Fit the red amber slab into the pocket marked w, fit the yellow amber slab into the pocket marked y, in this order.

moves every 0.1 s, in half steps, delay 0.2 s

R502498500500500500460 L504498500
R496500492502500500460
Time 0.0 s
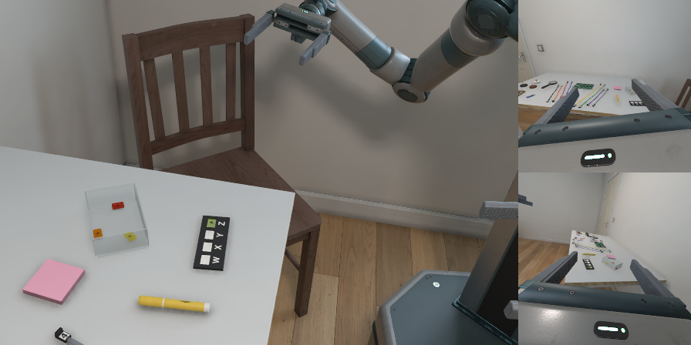C538 R519634529452507412412492547128e621675580 L578616362401507507506482598128e690682366

R487506478504498500460
R470516457510496500460
R454528438516492499460
R437536420520492497479
R429542406524490497500
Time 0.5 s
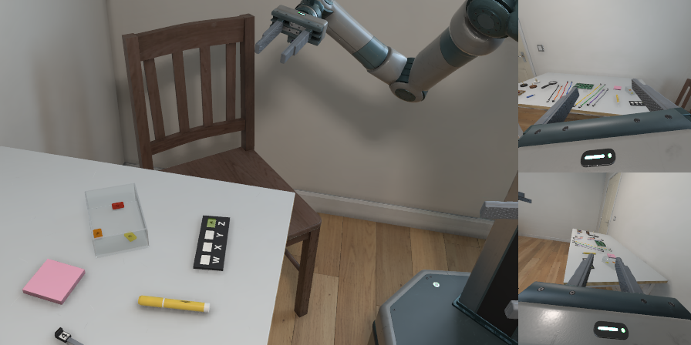C538 R516635525453510412412491546042e619675580 L578616362401507507506482598128e690682366

R423546401524490497500
R422548397526490497500e394468496
R420548397526490497500
R420548395528490497500
R418548397528490497500
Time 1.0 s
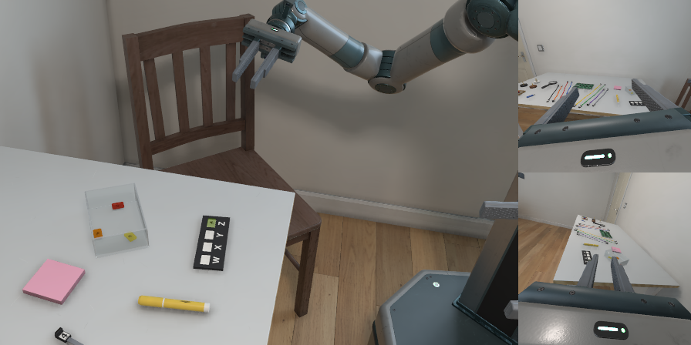C538 R501644507460524411408486537031e603670581 L578616362401507507506482598128e690682366

R418548397530488497500
R420550397536486495500
R420550399542484495500
R427548406546482494500
R435544422548482496500
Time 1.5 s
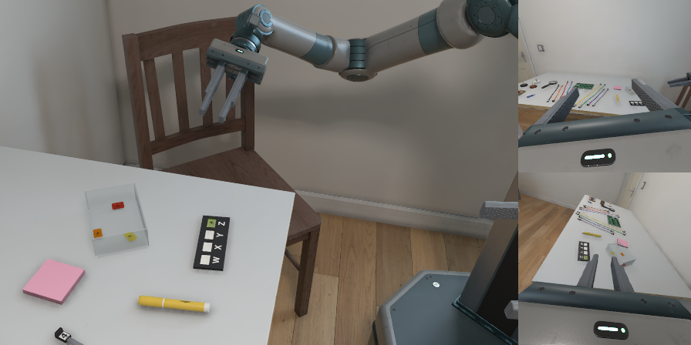C538 R485654487469542414405483526031e580661578 L578616362401507507506482598128e690682366

R444540434548482496500
R450534444546482496500e386406440
R456532453544482494500e397418430
R459528459544484494500
R461526461544484496500
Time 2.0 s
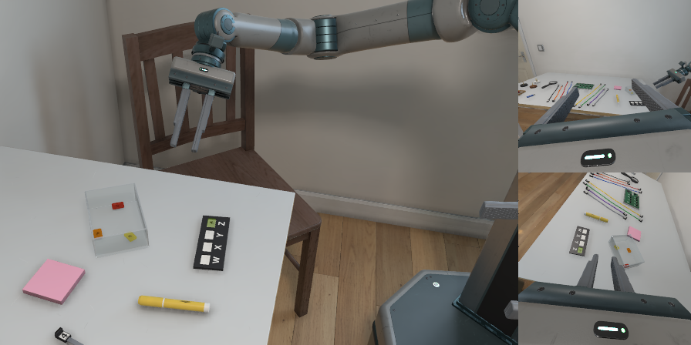C538 R473663471482567428402481507031e554643569 L578616362401507507506482598128e690682366

R461524459546482496500
R460526455548480496500
R458526451552478494500
R456526449554478494500
R452526448558476494500
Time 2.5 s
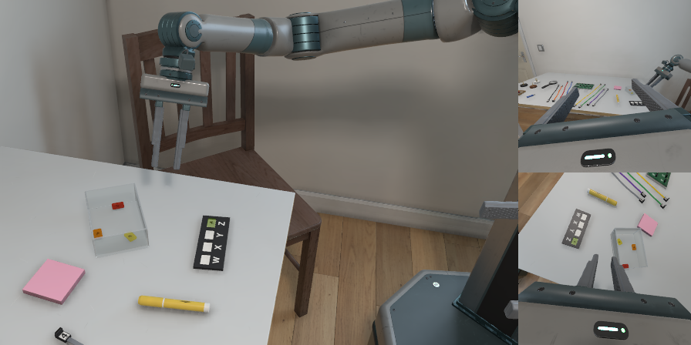C538 R465670463492586449402485490031e537634550 L578616362401507507506482598128e690682366

R454524450558476494500
R460518455550478496500
R473510467540484499500
R483502481526490499500
hold
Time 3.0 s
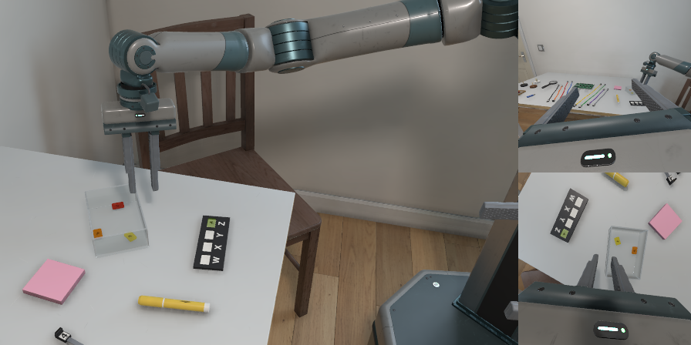C538 R455676454503598481404497471031e526623514 L578616361401507507506482598128e690682366

hold
R502500500504498502500
L502498500
hold
hold
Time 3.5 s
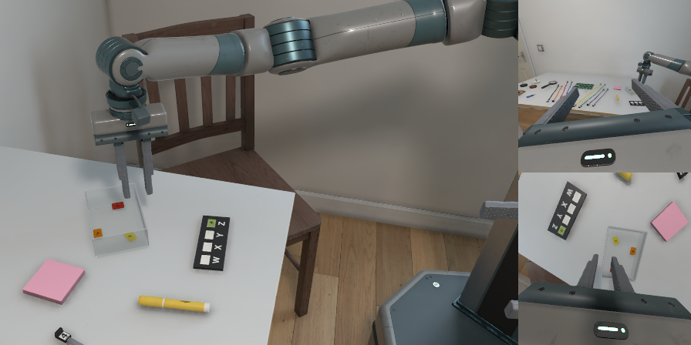C538 R453676452504599490405500468031e525617502 L578616362401507507506482598128e690682366

hold
hold
hold
R504496500
R506494500
R508494502
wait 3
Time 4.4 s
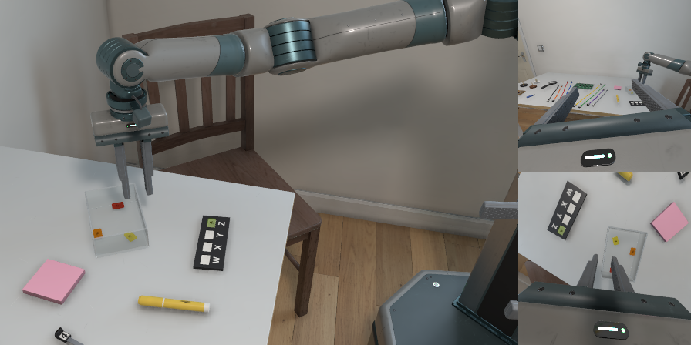C538 R454676452503599490405500468031e525618502 L578616362401507507506482598128e690682366

hold
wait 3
R504514500
R504530500
R504546500
R504550500
